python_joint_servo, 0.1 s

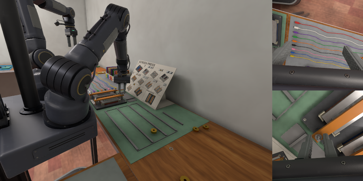R joints -31 61 -2 83 -21 48 -1, 477 56 72, 0 0 -100, -73 69 1, 22. L joints 15 -1 -17 85 -17 85 -32, 321 482 364, 0 0 -100, 0 100 0, 110. Torso joints 563. Base. Camera -60 -624 408, 66 66 -35, 72 -69 4
right.servo_j([-0.544, 1.065, -0.034, 1.445, -0.359, 0.846, -0.018])
right.gripper.move(0.022)
left.servo_j([0.265, -0.016, -0.289, 1.482, -0.302, 1.489, -0.557])
left.gripper.move(0.110)
torso.move(0.563)
base.move(0.000, 0.000, 0.000)

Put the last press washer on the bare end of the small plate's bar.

right.servo_j([-0.515, 0.961, -0.043, 1.575, -0.371, 0.812, -0.040])
right.gripper.move(0.026)
left.servo_j([0.264, -0.017, -0.288, 1.483, -0.302, 1.489, -0.556])
